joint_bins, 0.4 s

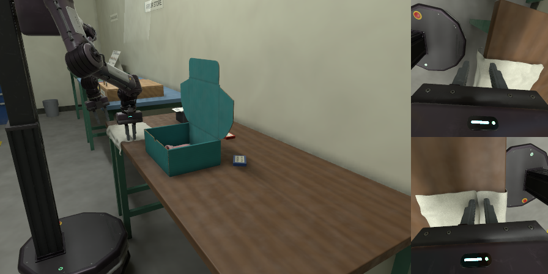R joints 9 30 -53 86 -50 -56 12, 311 -127 13, 0 0 -100, -100 5 0, 17. L joints 47 42 -122 107 -20 -54 46, 234 146 40, 21 0 -98, 97 9 20, 40. Torso joints 944. Base. Camera 22 -1385 446, 45 83 -33, 88 -48 0

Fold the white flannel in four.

128 128 128 128 128 128 128 18 130 137 129 144 123 118 129 106 128 128 128 128
